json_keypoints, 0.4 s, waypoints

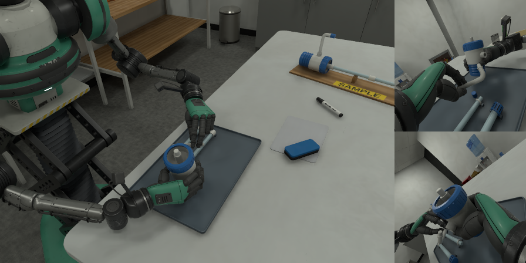R 523 38 98, -17 99 -3, 98 17 6, 43, tips 15 17 123, 22 75 124, 4 74 124, -12 79 121, -27 83 108. L 492 132 88, 24 -49 -84, -73 47 -49, 6, tips 15 -33 125, 25 -53 126, 8 -55 125, -10 -43 56, -22 -41 51. Base. Camera 858 -426 667, -42 66 -63, 86 51 -4
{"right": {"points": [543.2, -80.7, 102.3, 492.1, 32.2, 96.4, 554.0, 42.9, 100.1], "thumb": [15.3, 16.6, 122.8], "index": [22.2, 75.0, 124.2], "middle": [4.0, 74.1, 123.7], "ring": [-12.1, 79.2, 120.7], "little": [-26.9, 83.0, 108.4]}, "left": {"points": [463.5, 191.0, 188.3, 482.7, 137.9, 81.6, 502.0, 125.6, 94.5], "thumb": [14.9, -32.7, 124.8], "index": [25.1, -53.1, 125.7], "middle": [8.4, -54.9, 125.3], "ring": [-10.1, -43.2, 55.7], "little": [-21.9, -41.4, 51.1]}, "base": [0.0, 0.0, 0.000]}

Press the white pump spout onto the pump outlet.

{"right": {"points": [545.1, -80.0, 98.3, 501.8, 34.4, 98.7, 549.1, 42.3, 101.7], "thumb": [19.0, 62.7, 107.7], "index": [20.4, 50.5, 119.0], "middle": [4.8, 58.9, 117.8], "ring": [-12.1, 70.3, 119.6], "little": [-27.9, 79.0, 109.3]}, "left": {"points": [442.7, 157.0, 171.2, 456.9, 61.7, 98.9, 462.8, 52.2, 115.4], "thumb": [20.9, -63.7, 111.8], "index": [20.3, -38.4, 118.9], "middle": [5.5, -41.9, 118.4], "ring": [-10.2, -43.7, 55.4], "little": [-21.2, -40.6, 51.9]}, "base": [0.0, -0.1, 0.000]}
